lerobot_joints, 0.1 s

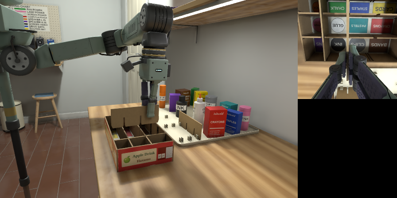R joints -7 101 83 91 76 97 91, 638 -340 908, -5 0 -100, -8 100 0, 2. Torso joints 612. Base. Camera 495 -831 1082, 26 93 -26, 96 -27 2
{"j1.pos": -7.5, "j2.pos": 101.1, "j3.pos": 83.0, "j4.pos": 90.5, "j5.pos": 76.1, "j6.pos": 97.1, "j7.pos": 90.9, "grip.pos": 2, "t1.pos": 612.4, "forward.pos": 0.0, "left.pos": 0.0, "turn_left.pos": 0.0}

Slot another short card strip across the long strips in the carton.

{"j1.pos": -7.5, "j2.pos": 100.7, "j3.pos": 83.3, "j4.pos": 90.7, "j5.pos": 76.5, "j6.pos": 96.8, "j7.pos": 91.3, "grip.pos": 0, "t1.pos": 612.4, "forward.pos": -0.1, "left.pos": 0.0, "turn_left.pos": 0.0}
